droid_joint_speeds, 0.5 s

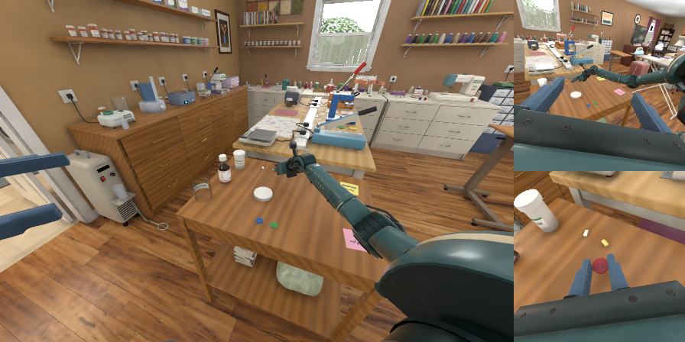R joints 41 35 -20 64 -140 46 0, 696 -417 858, 80 0 -61, -1 -100 0, 26. L joints 31 36 4 123 -69 72 -32, 392 137 1165, 20 -98 -7, -98 -19 -11, 110. Torso joints 362. Camera 110 -37 1309, 76 -34 -56, -41 -91 0

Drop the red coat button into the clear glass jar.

[0.17, -0.19, -0.11, 0.44, -0.26, 0.47, 0.35, 0.88, -0.01, 0.00, 0.00, 0.00, 0.00, 0.00, -0.01, 0.00, 0.003]
